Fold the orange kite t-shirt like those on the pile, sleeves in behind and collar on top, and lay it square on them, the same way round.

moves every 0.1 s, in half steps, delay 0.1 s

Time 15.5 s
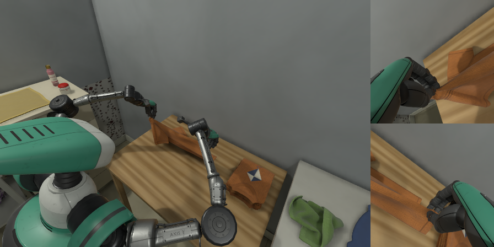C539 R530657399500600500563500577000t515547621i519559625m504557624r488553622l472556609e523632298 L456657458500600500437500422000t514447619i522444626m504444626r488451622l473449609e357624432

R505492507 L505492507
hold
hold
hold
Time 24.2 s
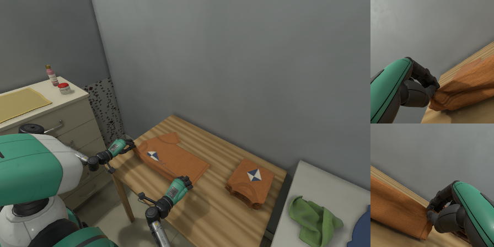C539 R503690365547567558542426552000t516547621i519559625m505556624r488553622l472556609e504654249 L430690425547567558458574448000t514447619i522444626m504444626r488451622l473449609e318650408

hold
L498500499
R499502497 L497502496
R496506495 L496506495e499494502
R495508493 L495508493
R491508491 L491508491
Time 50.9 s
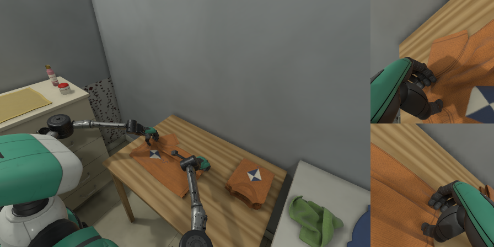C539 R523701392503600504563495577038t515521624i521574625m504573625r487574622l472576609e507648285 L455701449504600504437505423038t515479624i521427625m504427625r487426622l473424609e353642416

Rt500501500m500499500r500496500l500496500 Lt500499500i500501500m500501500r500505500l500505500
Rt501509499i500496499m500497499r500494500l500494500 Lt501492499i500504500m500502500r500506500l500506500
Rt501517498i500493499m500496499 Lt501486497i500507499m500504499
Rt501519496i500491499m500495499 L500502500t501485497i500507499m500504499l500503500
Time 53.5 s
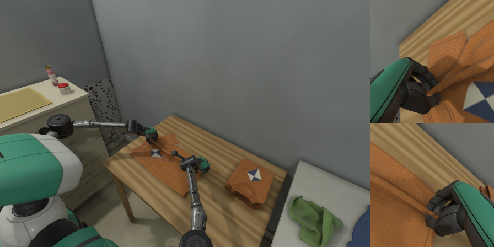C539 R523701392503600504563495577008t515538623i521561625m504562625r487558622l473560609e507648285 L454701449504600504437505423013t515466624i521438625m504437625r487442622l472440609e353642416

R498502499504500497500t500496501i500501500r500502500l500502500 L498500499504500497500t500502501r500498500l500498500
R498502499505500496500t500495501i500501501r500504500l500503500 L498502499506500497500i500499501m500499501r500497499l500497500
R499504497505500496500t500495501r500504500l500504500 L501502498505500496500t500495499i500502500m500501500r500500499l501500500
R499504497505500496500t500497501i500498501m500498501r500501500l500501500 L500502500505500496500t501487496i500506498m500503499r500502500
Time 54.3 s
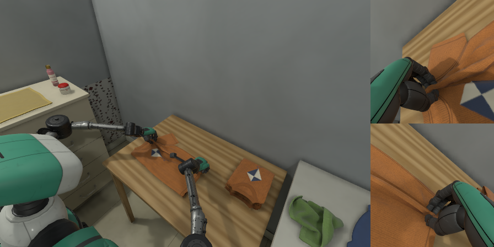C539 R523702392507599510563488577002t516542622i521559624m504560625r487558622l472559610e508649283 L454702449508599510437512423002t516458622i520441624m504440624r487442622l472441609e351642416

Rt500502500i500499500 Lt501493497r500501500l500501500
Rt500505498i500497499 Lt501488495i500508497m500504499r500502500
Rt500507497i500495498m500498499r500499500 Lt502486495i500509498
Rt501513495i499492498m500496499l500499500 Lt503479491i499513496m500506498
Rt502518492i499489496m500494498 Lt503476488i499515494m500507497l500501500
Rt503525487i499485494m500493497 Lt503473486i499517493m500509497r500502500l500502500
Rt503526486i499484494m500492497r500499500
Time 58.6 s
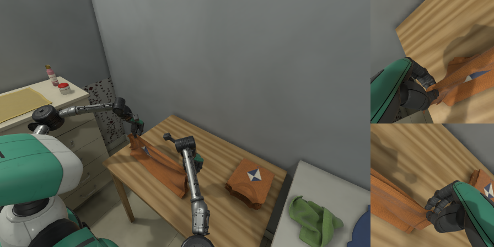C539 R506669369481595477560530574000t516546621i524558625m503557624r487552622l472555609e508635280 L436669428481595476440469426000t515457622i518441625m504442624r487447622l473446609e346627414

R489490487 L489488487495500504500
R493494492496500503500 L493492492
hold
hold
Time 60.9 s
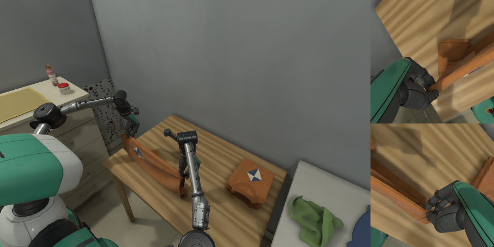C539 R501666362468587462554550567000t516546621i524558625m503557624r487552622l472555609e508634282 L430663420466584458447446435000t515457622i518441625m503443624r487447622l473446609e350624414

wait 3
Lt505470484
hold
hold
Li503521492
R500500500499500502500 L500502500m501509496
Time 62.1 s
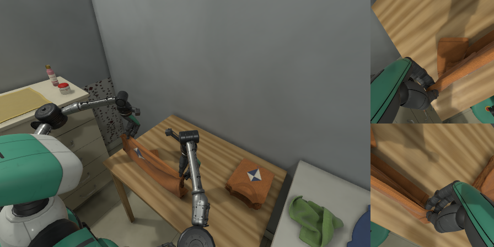C539 R501668363464583456552556564000t516546621i524558625m503557624r487552622l472555609e507635286 L431665421465583456448444436000t515457623i516441626m503444624r487448621l473446609e351625414

R515512518496500503500e496496520 L516514520496500503500
R520510522496500503500 L520512522496500503500
R520510525496500503500 L520512525496500503500
R521514528496500503500 L522516526498500503500r500501500
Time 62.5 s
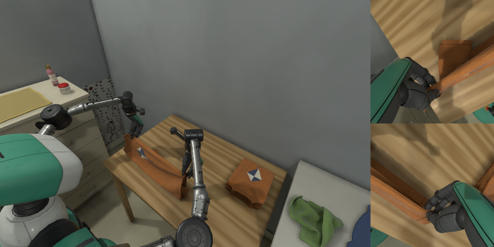C539 R504670366463581454551559563000t516546621i524558625m503557624r487552622l472555609e506634290 L434668425463581454449441438000t516457623i520441626m503444625r487448622l473446609e356626414

R521516528496500503500 L522520526498500503500
R520518525496500503500 L520520525496500503500
R520520522 L520522522496500503500
R518522521498500503500 L518526521496500503500
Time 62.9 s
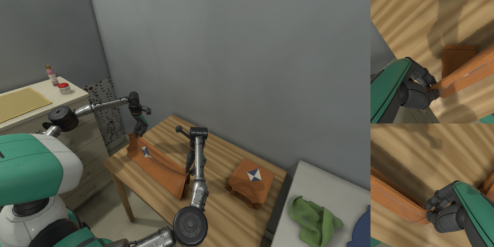C539 R509674373461578452549562561000t516546621i524558625m503557624r487552622l472555609e504635299 L439672431461578452450438439000t516457623i520441626m503444624r487449622l473446609e365629413

R514524519498500503500 L517530519496500503500
R514526517496500503500 L514530517
R513526514496500503500 L513530514498500503500
R509526512496500503500 L511528513498500503500
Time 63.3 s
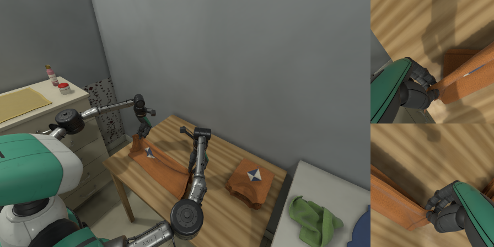C539 R512680376459576450548565559000t516546621i524558625m503557624r487552622l472555609e501637305 L442679435459576450452435441000t516457623i520441626m503444624r487449622l473446609e372632412

R508526511496500503500 L510530510496500503500e523508492
R507526508 L509528509
R507522508 L507524508
R507520508500500500500 L507522508
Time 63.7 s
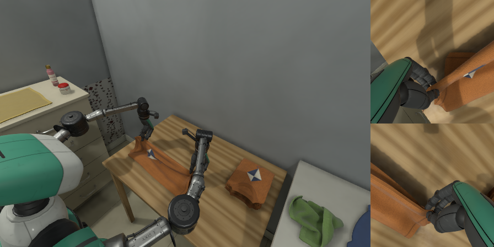C539 R514685378458574448547567558000t516546621i524558625m503557624r487552622l472555609e499640308 L444685437458575448453433442000t516457623i520441626m503444624r487449622l473446609e376634410

R508518511 L509520509
R508516511 L508518511
R509514512 L509516512
R509512509 L509514509
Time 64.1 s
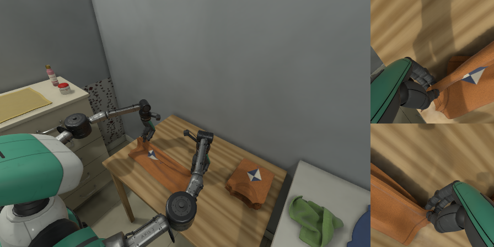C539 R515689381458574448547567558000t516546621i524558625m503557624r487552622l472555609e497641312 L445689439458575448452434442000t516457623i520441626m503444624r487449622l473446609e380636409

R504506505
hold
hold
hold
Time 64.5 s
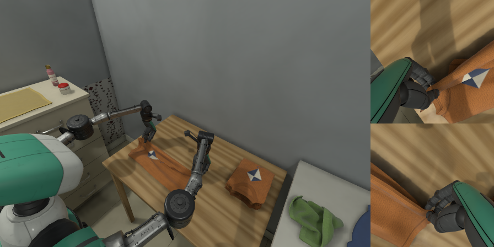C539 R516690382458574448547567558000t516546621i524558625m503557624r487552622l472555609e497641313 L446690440458575449452434442000t516457623i520441626m503444624r487449622l473446609e381637408

R500500500
L502500501
R504504505 L504504505
R508508511 L509508509
R509510512 L511510513
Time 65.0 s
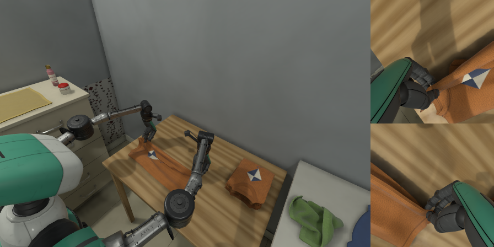C539 R516690382458574448547567558000t516546621i524558625m503557624r487552622l472555609e496641314 L446690440458575449452434442000t516457623i520441626m503444624r487449622l473446609e382637408

R509510512504500497500 L511510513503498499500
R510510510 L511510513504498497500
R509510512505500496500 L511510513505500496500
R509510512505500496500 L511510513505500496500
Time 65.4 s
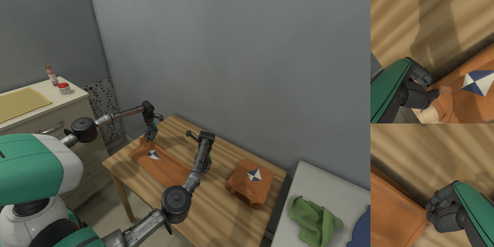C539 R519693385459576450548565559000t516546621i524558625m503557624r487552622l472555609e493642318 L449693443459576449452435441000t516457623i520441626m503444624r487449622l473446609e388639405

R511508513506500494500 L511508513507500495500
R509508512508500493500 L511508513508500493500
R508506511508500493500 L509506512508500493500
R507506508507500495500 L509506512506500494500
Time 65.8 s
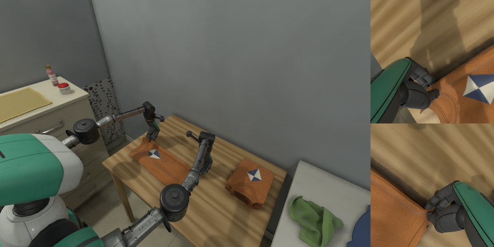C539 R521695388462579453550561562000t516546621i524558625m503557624r487552622l472555609e493643319 L451695446462579453450439438000t516457623i520441626m503444624r487449622l473446609e389640404

R507506508 L509506509505500496500
R508506507504500497500 L507506508504500497500
R505504507504500497500 L505504507504500497500
hold
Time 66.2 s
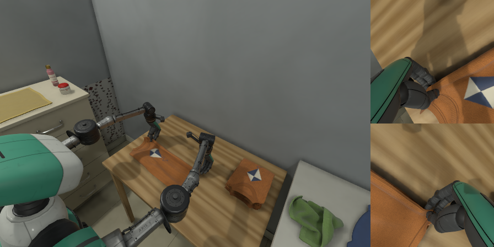C539 R523697390464582456552557564000t516546621i524558625m503557624r487552622l472555609e493643319 L453697449464582456448443436000t516457623i520441626m503444625r487449622l473446609e390641404

R500498500501500498500 L502500501
hold
hold
hold
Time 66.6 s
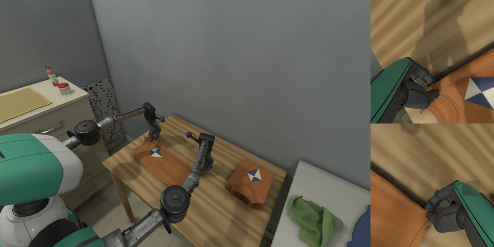C539 R523697390465583457552556565000t516546621i524558625m503557624r487552622l472555609e493643318 L454697449465583457448444436000t516457623i520441626m503444625r487449622l473446609e391641403

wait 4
R498500499
R498502499 L498502499
Rt502518491i496486495m501493498r500502500l500501500 Lt502478489i500517493m501506497r500498500l500499500
R500502500t500501499i497495498m501499500r500505500l500505500 L500502500t500494497i501508497m501501499r500495500l499495500
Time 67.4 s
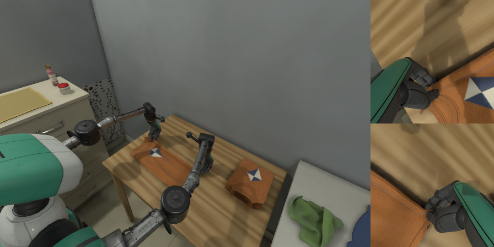C539 R523697390465583457552556565000t516546621i524558625m503557624r487552622l472555609e493644318 L454697449465583457448444436000t516457623i520441626m503444625r487449622l473446609e390641403

Rt500488503i498502500m501503501r500508500l500507500 L500500500501500498500t499509501i501499499m501496500r501492499l499491500
R499500497504500497500t500488503i499501500m500502500r500505500e511494488 L501500498504500497500t498508502i500500499m500498501r500494500l500494500
R499498497505500496500t500484502i499506500m500507500r500507500l500507500 L498496499505500496500t498514502i500494500m500493501r500491500l500492500
R499494497507500495500t500493501i500502500m500503500r500502500l500503500 L498494499506500494500t499507501i500497501m500497501r500496500l500497500
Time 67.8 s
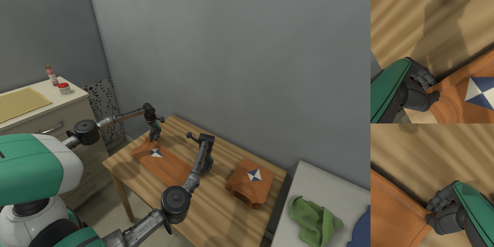C539 R523698390466584458553554565008t515536624i521560625m504559625r487560622l472561609e495643316 L454698449466584458447446435008t516464624i521441625m504441625r487441622l472439609e387640405

R500494500508500493500t500493500i500506500m500507500r500507500l500507500 L498496499508500493500t500508500i500493500m500493500r500493500l500493500
R500494500510500490500t500499500i500502500m500502500r500503500l500503500 L498494499512500491500t500500499i500499500m500499500r500498500l500498500
R500492500513500489500t500494500i500507500m500507500r500508500l500507500 L498492499513498489500t500505500i500494500m500494500r500494500l500494500
R499490497516500488500t500498500i500502500m500502500r500502500l500502500 L498488499514498487500t500501500i500498500m500498500r500498500l500498500e454482520
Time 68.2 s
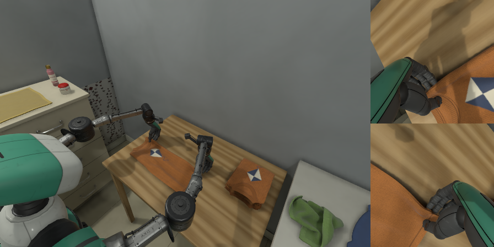C539 R523697390470588463555548568021t515528624i521565625m504565625r487565622l472567610e498643311 L454697449470588463444452432021t515472624i521435625m504435626r487435622l472433609e381639409

R499488497517500486500t500493500i500507500m500507500r500507500l500507500 L499486497517500486500t500507500i500493500m500493500r500493500l500493500
R499486497520502484500t500498500i500502500m500501500r500502500l500502500 L497486496519500483500t500501500i500499500m500499500r500499500l500499500
R498482499521502482500t500493500i500507500m500506500r500507500l500507500 L497484496520500481500t500506500i500494500m500494500r500494500l500494500
R497480496521500482500t500498500i500502500m500502500r500502500l501502500 L497480498521500482500t500502500i500499500m500498500r500498500l500498500
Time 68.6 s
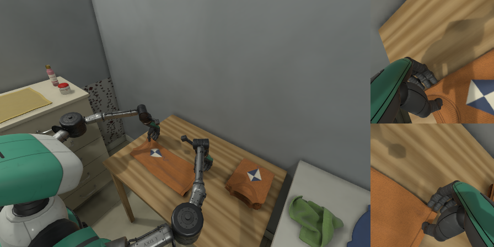C539 R523695391481595477560530574032t515523624i521571625m504571625r487572622l472573610e504643299 L454695450481595477440470426030t515476624i521430626m504430626r487430622l472428609e367636413

R497476496521500482500t500493500i500507500m500507500r500506500l501507500e515490453 L497474498521500482500t500507500i500493500m500493500r500493500l501493500
R497472496522500485500t500498500i500501500m500502500r500501500l500501500 L496472495521500482500t500502500i500499500m500499500r500499500l501499500
R496466495519500486500t500493500i500506500m500506500r500506500l500506499 L497466494518500485500t500506500i500494500m500494500r500494500l500494500
R496462495516500488500t500498500i500502500m500501500r500502500l500501499 L497462494514500487500t500502500i500499500m500499500r500499500l500499500
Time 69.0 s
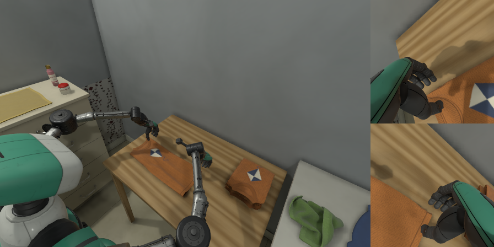C539 R523690391492599490563513577043t515518624i521576625m504576625r487576622l473579610e506641291 L454690450492599491437488423041t515481624i521425626m504425626r487425622l473423609e359634415

R496458495512500491500t500493500i500507500m500507500r500507500l500507500 L496458495510500490500t500507500i500493500m500494500r500494500l500494500
R497458494508500493500t500498500i500502500m500502500r500502500l500502500 L494458494508500493500t500502500i500499500m500499500r500499500l500499500
R495462493t500493500i500506500m500506500r500506500l500506500 L494460494t500506500i500494500m500494500r500494500l500494500
R497466494m500504500 L494466494t501506500i500494500m500494500r500494500l501497500e492484498
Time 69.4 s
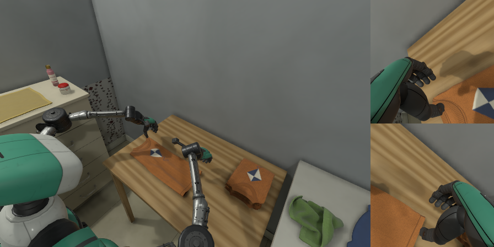C539 R523681390500600500563500578054t515513624i521581625m504581625r487582622l472584609e507639285 L453681449500600500437500422050t514486624i521421626m504421626r487420622l472418609e353631415

R497478496 L497480496r500494500e497488498
Ll500497500e503494499
L500498500t500501500
hold
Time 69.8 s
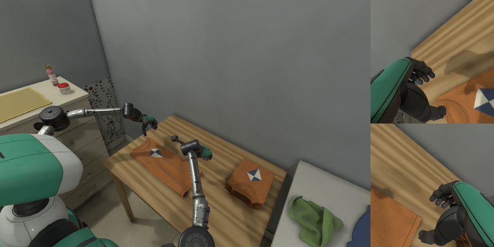C539 R522677389500600500563500578062t515508624i521585625m504585625r487586622l472588609e508638285 L453678448500600500437500422062t515491624i521415626m504415626r487414622l473413609e353629415

hold
hold
B500501497
B501504487
B502508473
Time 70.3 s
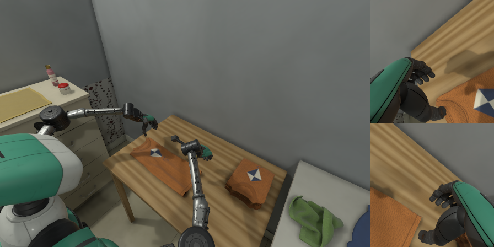C539 R523677387500600500564500577062t515508624i521585625m504585625r487586622l472588609e507638284 L455677448500600500436500423062t515492624i521415626m504415626r487414622l473412609e354629415

B503512459
B504516448
B504519438
B505521431
